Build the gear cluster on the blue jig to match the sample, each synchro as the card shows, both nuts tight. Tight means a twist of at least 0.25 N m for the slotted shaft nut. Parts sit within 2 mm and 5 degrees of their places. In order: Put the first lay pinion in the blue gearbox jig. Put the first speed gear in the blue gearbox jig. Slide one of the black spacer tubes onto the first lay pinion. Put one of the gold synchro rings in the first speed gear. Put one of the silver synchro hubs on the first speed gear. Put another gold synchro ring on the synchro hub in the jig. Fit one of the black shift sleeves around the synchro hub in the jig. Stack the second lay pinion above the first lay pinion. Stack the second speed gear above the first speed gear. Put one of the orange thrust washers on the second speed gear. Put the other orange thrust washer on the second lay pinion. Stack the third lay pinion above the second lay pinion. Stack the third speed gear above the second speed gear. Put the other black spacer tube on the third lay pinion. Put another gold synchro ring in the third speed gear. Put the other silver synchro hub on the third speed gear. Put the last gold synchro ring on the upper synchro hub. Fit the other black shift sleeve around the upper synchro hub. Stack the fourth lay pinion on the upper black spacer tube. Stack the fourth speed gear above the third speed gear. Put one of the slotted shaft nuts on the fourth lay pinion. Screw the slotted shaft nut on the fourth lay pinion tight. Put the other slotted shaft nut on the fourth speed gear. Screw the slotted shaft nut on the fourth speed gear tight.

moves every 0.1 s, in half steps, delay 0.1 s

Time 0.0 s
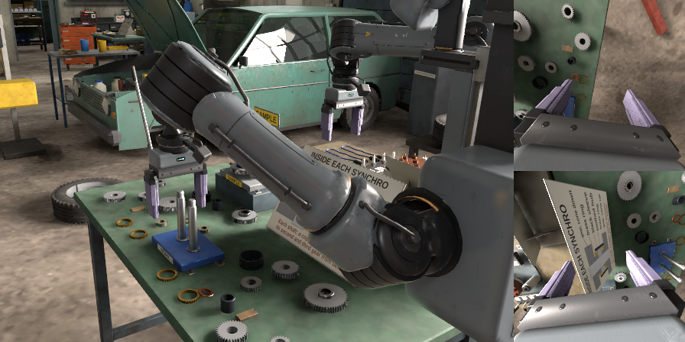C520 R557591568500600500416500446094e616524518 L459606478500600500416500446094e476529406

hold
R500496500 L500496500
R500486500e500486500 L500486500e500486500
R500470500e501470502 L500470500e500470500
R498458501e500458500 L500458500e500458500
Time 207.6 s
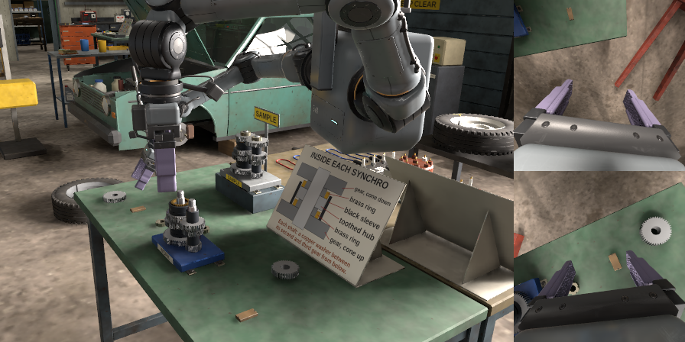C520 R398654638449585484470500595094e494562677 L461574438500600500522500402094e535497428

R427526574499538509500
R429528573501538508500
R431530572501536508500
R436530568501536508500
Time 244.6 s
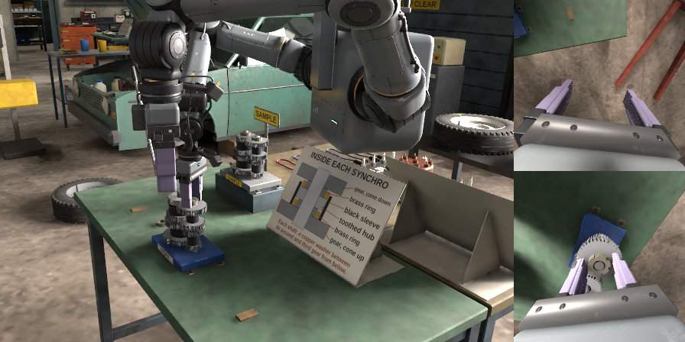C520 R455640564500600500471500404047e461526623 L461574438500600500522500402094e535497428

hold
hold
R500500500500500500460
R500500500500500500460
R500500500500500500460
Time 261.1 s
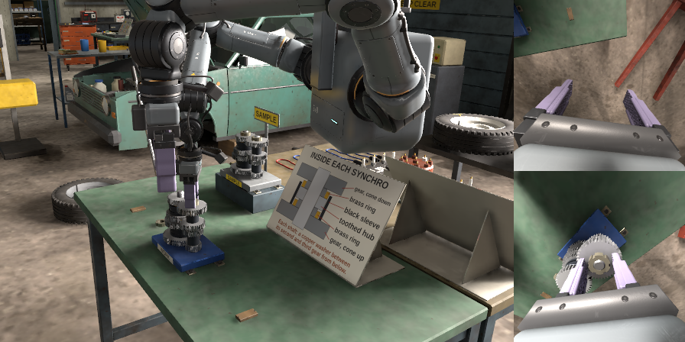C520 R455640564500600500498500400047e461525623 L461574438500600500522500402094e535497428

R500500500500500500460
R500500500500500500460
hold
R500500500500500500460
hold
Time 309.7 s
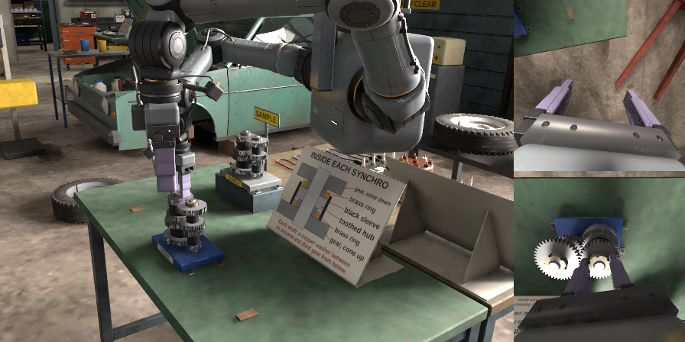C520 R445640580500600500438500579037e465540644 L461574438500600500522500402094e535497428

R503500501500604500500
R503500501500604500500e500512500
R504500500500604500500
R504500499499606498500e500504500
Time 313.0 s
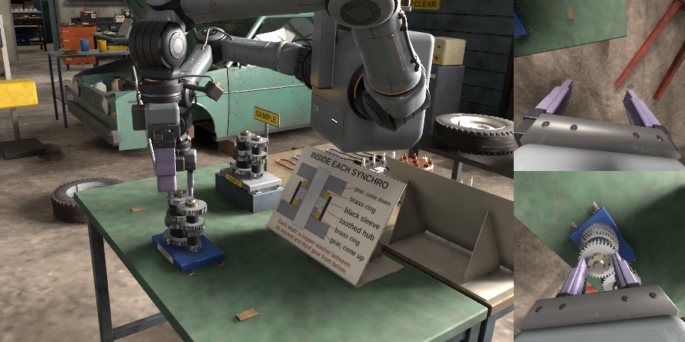C520 R445640580500600500598500519047e464540643 L461574438500600500522500402094e535496428

R500500500500396500500
R500500500500396500500
R500500500500398500500e500482494
R500500500500396500500
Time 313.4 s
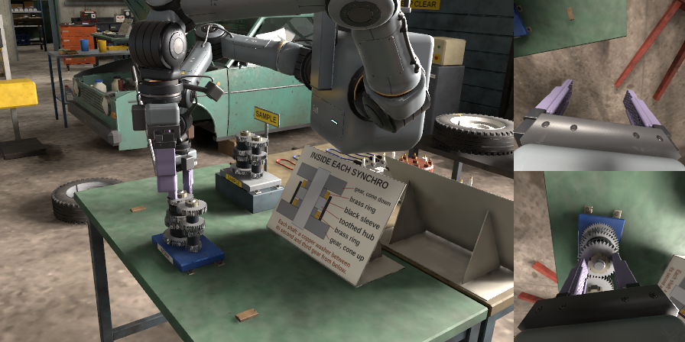C520 R445640580500600500556500583047e464537642 L461574438500600500522500402094e535497428

R500498500500396500500
R500498500500398500500e500480489
R500500500500398500500e500498500
R500500500500396500500
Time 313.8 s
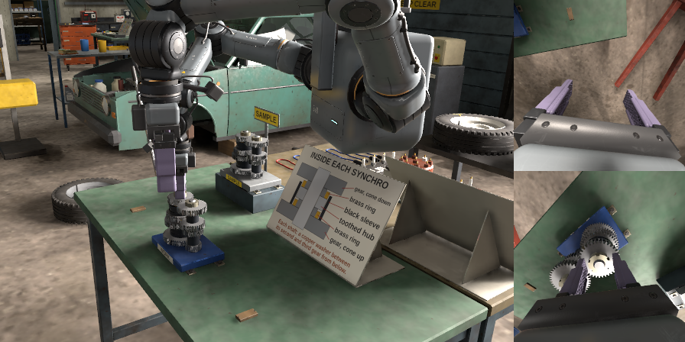C520 R445640580500600500481500598047e464533640 L461574438500600500522500402094e535497428

R500500500500404500500
R500500500500440500500
R500500500500478500500
R500500500
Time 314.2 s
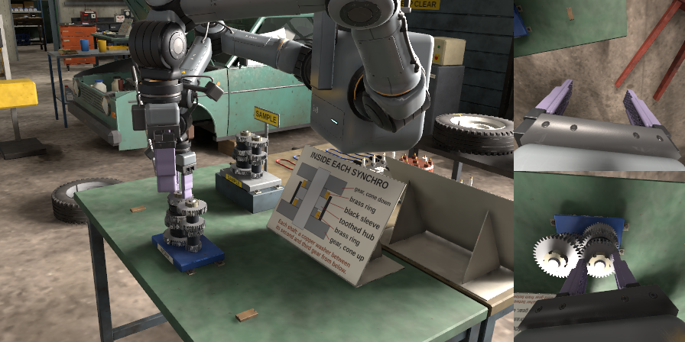C520 R445640580500600500426500567047e464532640 L461574438500600500522500402094e535497428

R500500500500502500460
R500500500500502500460
R500500500500500500460
hold
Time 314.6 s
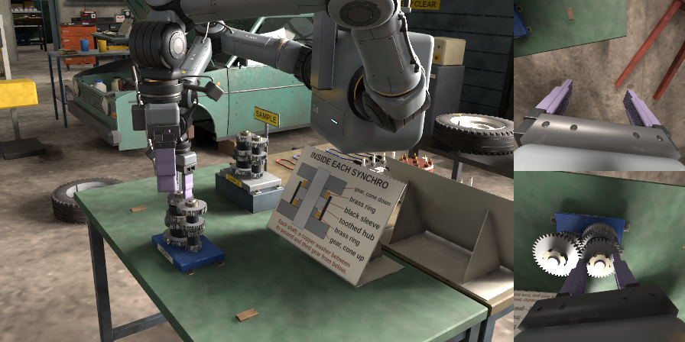C520 R445640580500600500425500566047e464532640 L461574438500600500522500402094e535497428

R500500500500500500460
R502500499500500500490
R502500499500500500490
R502500499500500500490
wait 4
R502500499500546500500
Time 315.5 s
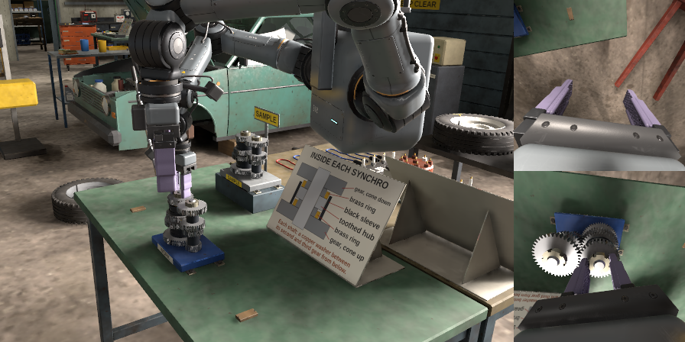C520 R445640580500600500425500566037e464532640 L461574438500600500522500402094e535497428

R502500499500590500500
R502500499500606500500e501514508
R500500500500608500500
R500500500500608500500
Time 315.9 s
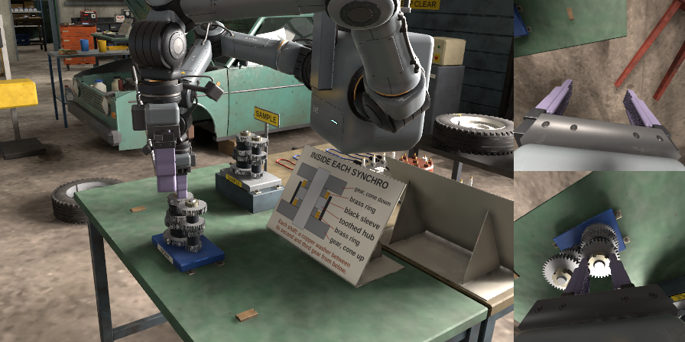C520 R445640580500600500478500598037e464535641 L461574438500600500522500402094e535497428

R500500500500608500500e501514508
R500500500500606500500
R500500500500606500500
R500500500500608500500e501512508
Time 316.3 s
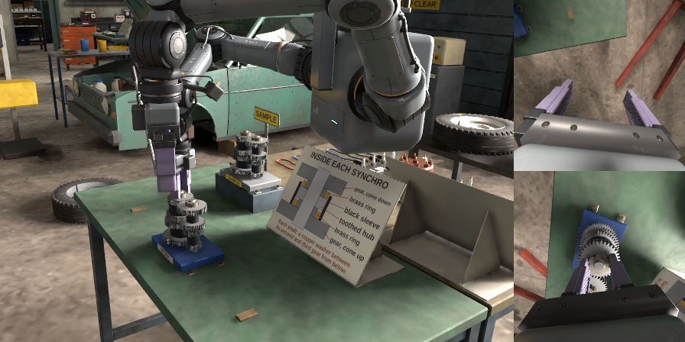C520 R445640580500600500556500583037e464539643 L461574438500600500522500402094e535497428

R500500500500608500500
R500500500500608500500
R501500502500608500500e502514506
R501500502500612500500
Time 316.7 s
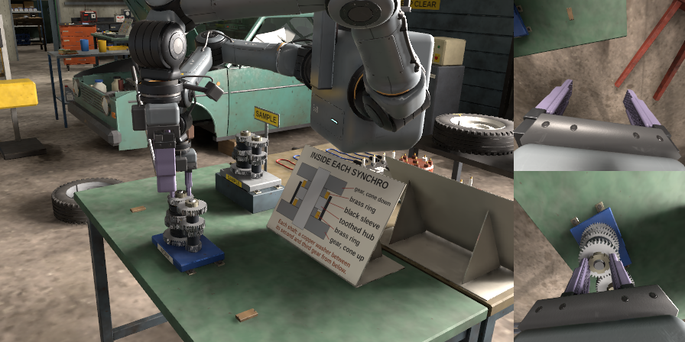C520 R445640579500600500598500519038e464542644 L461574438500600500522500402094e535497428

R503500501500612500500
R502500499500608500500e500506500
R503500501500602500500e499484498
R503500501500564500500
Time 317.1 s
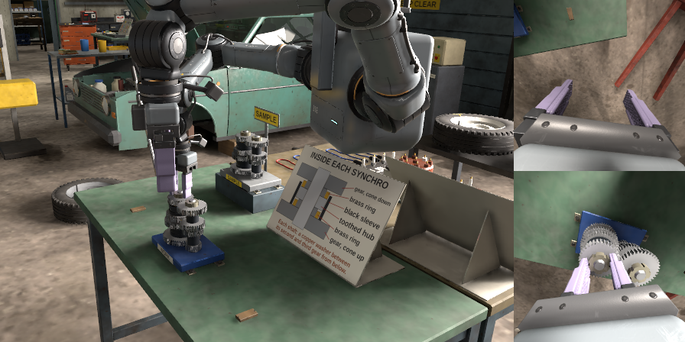C520 R445640580499600500581501442038e465544645 L461574438500600500522500402094e535497428

R502500499500524500500
hold
hold
R499500498499502498515
hold
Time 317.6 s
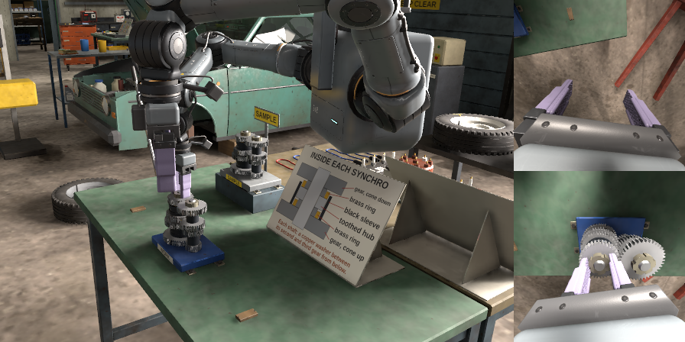C520 R445640580499600500569501428037e465543644 L461574438500600500522500402094e535497428

R499500498500502500500
hold
hold
hold
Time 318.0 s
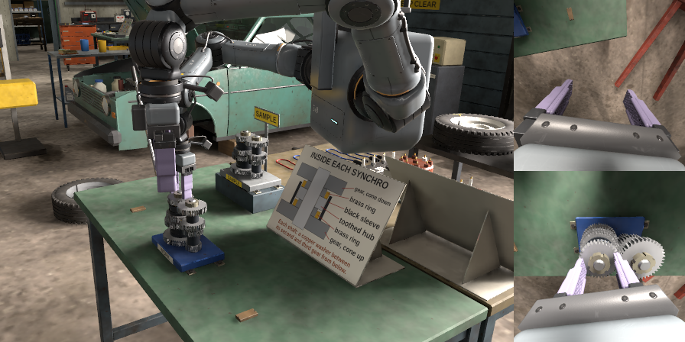C520 R445640580500600500568500427052e465543644 L461574438500600500522500402094e535497428

R500496500
R500480500
R500460500e504466500
R500438500e508440499
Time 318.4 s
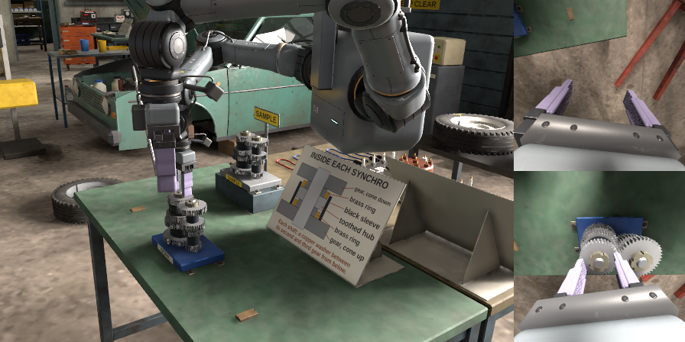C520 R445636580500600500568500427052e465539644 L461574438500600500522500402094e535497428

R500422500500500500540e513428501
R500418500500500500540e517436505
R500424500500500500540e518442502
R500438500500500500540e516448498
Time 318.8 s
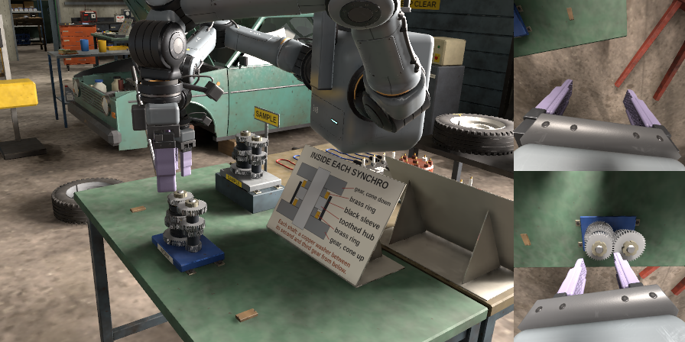C520 R445621580499600500568500427053e467528645 L461574438500600500522500402094e535497428

R500456500500500500534e514460497
R500478500e506484498
hold
hold
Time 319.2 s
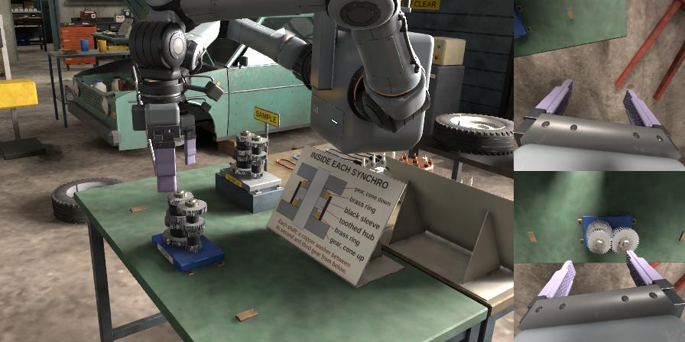C520 R445612580499600500568500427094e470520645 L461574438500600500522500402094e535497428

hold
hold
hold
hold
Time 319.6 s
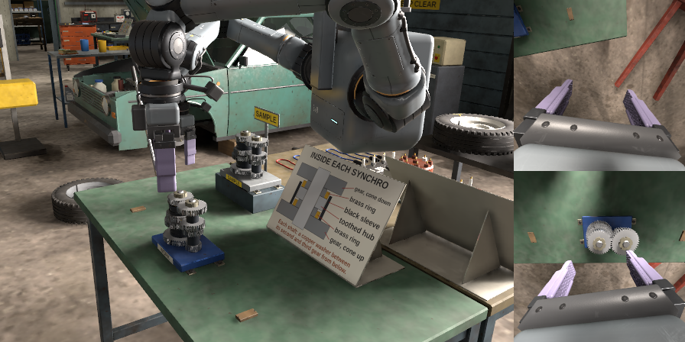C520 R445613580499600500568500427094e470520645 L461574438500600500522500402094e535497428

hold
hold
hold
hold
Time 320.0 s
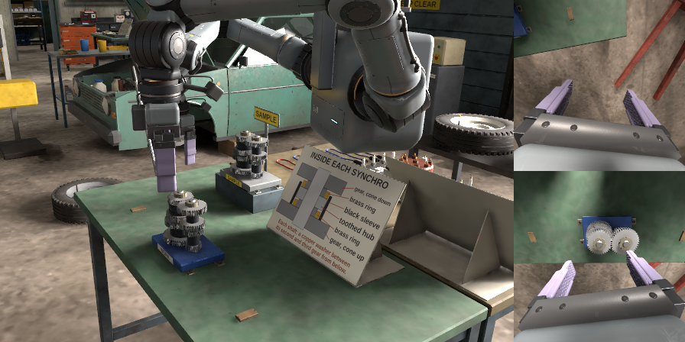C520 R445613580499600500568500427094e470520645 L461574438500600500522500402094e535497428

done
